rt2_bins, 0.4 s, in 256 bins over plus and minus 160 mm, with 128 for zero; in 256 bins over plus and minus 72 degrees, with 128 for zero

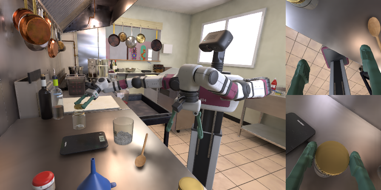R 354 -746 151, 79 -21 -57, -26 -97 1, 65. L 508 -94 198, 0 0 -100, 0 -100 0, 100. Camera 1046 -39 456, -90 -37 -24, -40 92 4

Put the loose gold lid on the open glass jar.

0 136 127 116 128 128 128 126 128 128 128 128 128 128 0
